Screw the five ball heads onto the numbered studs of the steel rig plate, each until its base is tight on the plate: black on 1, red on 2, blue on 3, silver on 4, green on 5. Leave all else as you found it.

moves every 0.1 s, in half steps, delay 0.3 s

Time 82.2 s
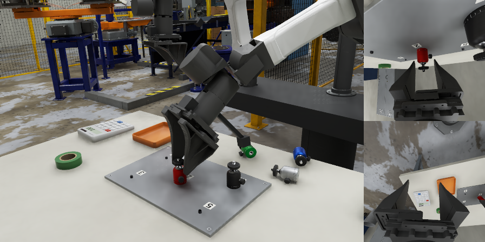C521 R493549507489599494550500414075 L494580395437564455556497417046

L493496505498630499500
L498504506500630497500
L501510506500612497523
L498496503502530501500
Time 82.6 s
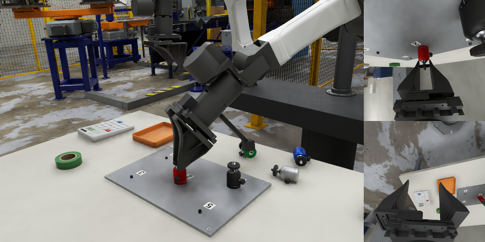C521 R493549507489599494550500414075 L493580395425563481521496402024

L497484498502438504500
L504484498505386504500
L504482508505376507500
L504492508502374507500
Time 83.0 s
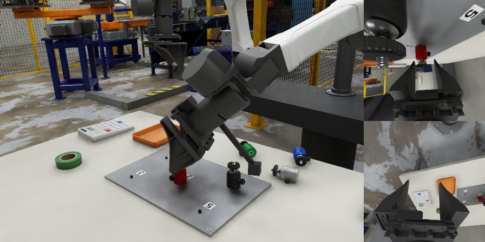C521 R493549507489599494550500414075 L492580395424563516476495403047

L508504503500382503500
L501508498498420503500
hold
hold
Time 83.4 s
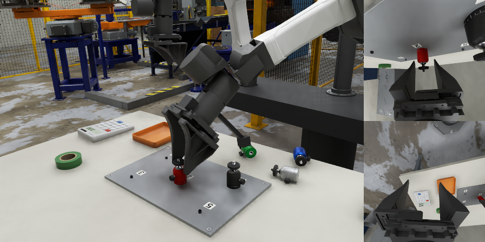C521 R493549507489599494550500414075 L494581395433564462548497412047

L503520505501498496500
hold
hold
L495492493500548500461
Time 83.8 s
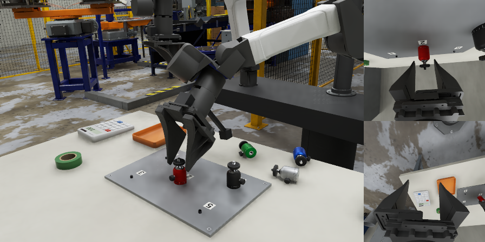C521 R493549507489599494550500414075 L494579395448562441575498434047

L488476493498598503500
L499474494497626500500
L492478504499630502500
L496490505500628500500
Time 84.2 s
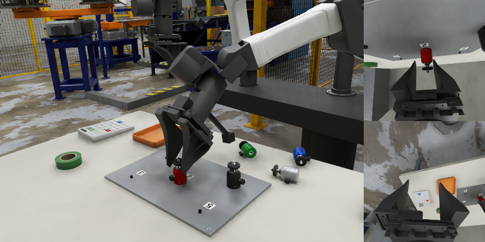C521 R493549507489599494550500414075 L494581395439563451561496421032

L499494504503612500520
L498482503503530502500
L496468499504438508500
L504472498505384507500
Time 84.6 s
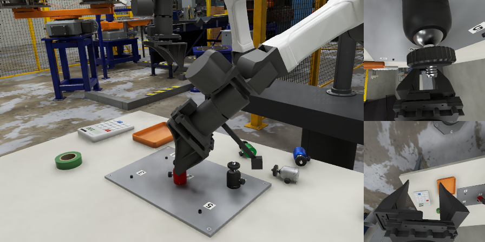C521 R493549507489599494550500414075 L493582396425564514477495403027

L502476507504390508461
L497478508502470507500
L496482499498562503500
L499500504500618497500
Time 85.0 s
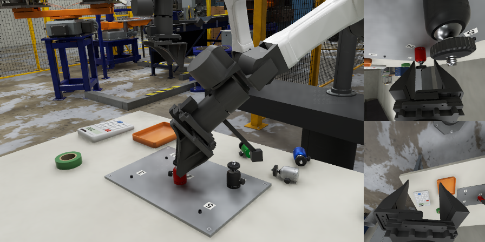C521 R493549507489599494550500414075 L493580394424563485517496401044

L501510506501614496523
L500496503501530498500
L500484497502440504500
L507484498505386504500
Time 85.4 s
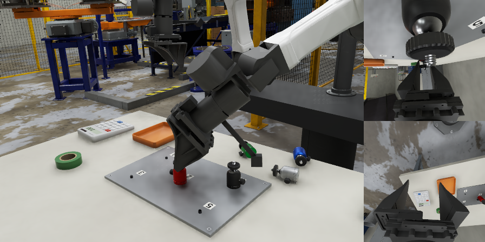C521 R493549507489599494550500414075 L493580396424563514478495403025

L505484507505374507500
L502494507502374504500
L506504502500388503460
L494494498498468506500
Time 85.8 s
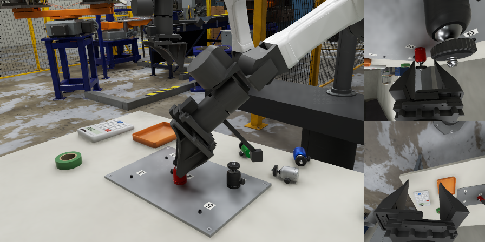C521 R493549507489599494550500414075 L493580394423563493507496400047

L492486501499560504500
L492486501497612500500
L492486504496618502500
L496484502496580502500
